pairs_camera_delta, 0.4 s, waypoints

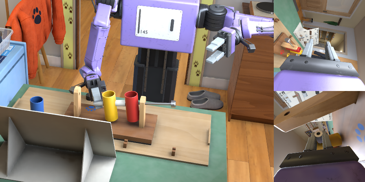R -149 45 1742, 22 59 -78, 10 78 62, 22. L 263 -130 1606, -66 51 -55, -9 -78 -61, 42. Base. Camera 1066, 7 -85 -52

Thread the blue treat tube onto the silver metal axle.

R: position x=+0 y=-1 z=+1 rotation rx=-0.2 ry=-0.2 rz=-0.5 grip=+20 | L: position x=+0 y=+0 z=+0 rotation rx=-0.2 ry=+0.2 rz=-0.3 grip=+8 | base forward=+1 left=+0 turn_left=+0.0
